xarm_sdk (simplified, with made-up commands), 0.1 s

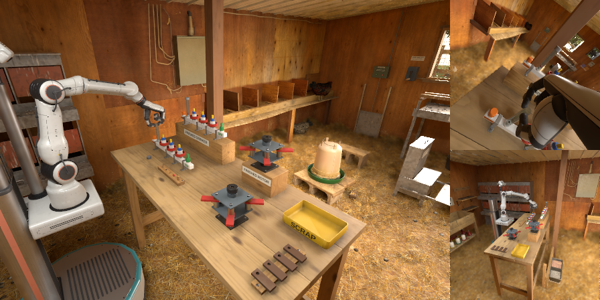R 628 194 1031, 4 0 -100, 100 2 4, 4, tips 25 48 155, 32 82 157, 9 64 89, -14 61 80, -31 59 73. Base. Camera 77 -1236 1522, 56 72 -41, 79 -61 0
arm.set_servo_cartesian([627.8, 193.6, 1030.9, 177.5, 0.0, 91.2])
arm.set_gripper_position(22)
arm.move_thumb(25.0, 48.0, 154.9)
arm.move_index(31.8, 81.6, 157.3)
arm.move_middle(9.1, 64.0, 88.5)
arm.move_ring(-14.2, 61.2, 79.9)
arm.move_little(-31.0, 59.3, 72.5)
base.move(0.0, 0.0, 0.0)

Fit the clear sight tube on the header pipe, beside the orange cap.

arm.set_servo_cartesian([628.6, 193.9, 1030.9, 177.5, -0.1, 91.3])
arm.set_gripper_position(11)
arm.move_thumb(25.0, 47.0, 154.9)
arm.move_index(27.8, 82.6, 157.3)
arm.move_middle(9.1, 64.1, 88.4)
arm.move_ring(-14.5, 61.5, 79.5)
arm.move_little(-30.5, 59.3, 72.5)
base.move(-0.1, 0.0, 0.0)
